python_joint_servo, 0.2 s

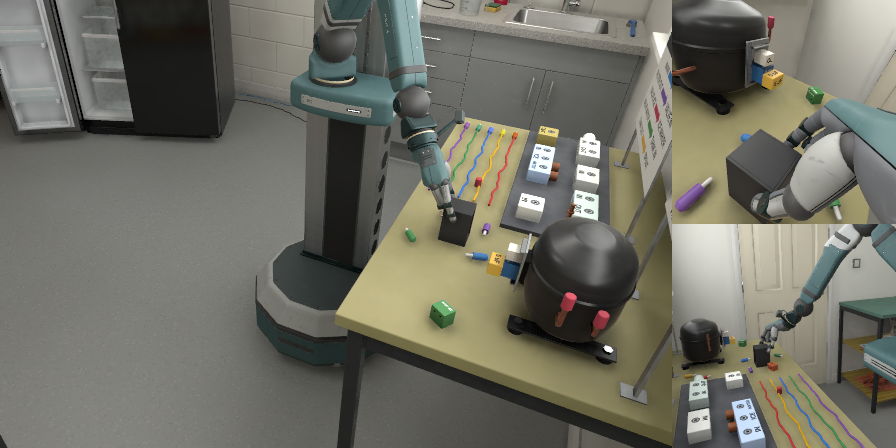R joints -46 32 117 -15 44, 441 447 72, -11 49 -87, 98 22 0, 35, tips 16 12 125, 15 81 126, 6 44 69. Torso joints 628. Base. Camera 1388 559 643, -77 -30 -57, -40 92 5
arm.servo_j([-0.807, 0.560, 2.036, -0.260, 0.763])
arm.gripper.move(0.035)
arm.move_thumb(0.016, 0.012, 0.125)
arm.move_index(0.015, 0.081, 0.126)
arm.move_middle(0.006, 0.044, 0.069)
torso.move(0.628)
base.move(0.000, 0.000, 0.000)

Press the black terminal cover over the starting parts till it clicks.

arm.servo_j([-0.803, 0.547, 2.039, -0.251, 0.760])
arm.gripper.move(0.046)
arm.move_thumb(0.016, 0.002, 0.125)
arm.move_index(0.015, 0.091, 0.126)
